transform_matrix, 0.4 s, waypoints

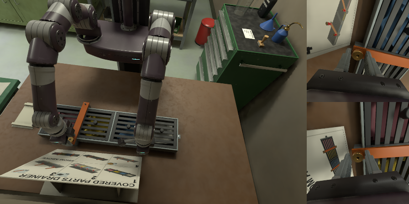R 564 -184 73, 1 0 -100, -100 -9 -1, 38. L 568 160 73, -1 0 -100, -100 -6 1, 38. Base. Camera 770 166 812, -53 3 -85, -8 99 8
right matrix: 0.088 -0.996 0.007 0.564 -0.996 -0.088 -0.003 -0.184 0.004 -0.007 -1.000 0.073; gripper: 0.038
left matrix: 0.057 -0.998 -0.007 0.568 -0.998 -0.057 0.000 0.160 0.000 0.007 -1.000 0.073; gripper: 0.038
base: 0.000 0.000 0.000

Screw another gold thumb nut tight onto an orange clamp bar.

right matrix: 0.834 -0.552 0.006 0.563 -0.552 -0.834 -0.002 -0.184 0.006 -0.001 -1.000 0.073
left matrix: 0.814 -0.581 -0.003 0.568 -0.581 -0.814 -0.005 0.160 0.001 0.006 -1.000 0.073
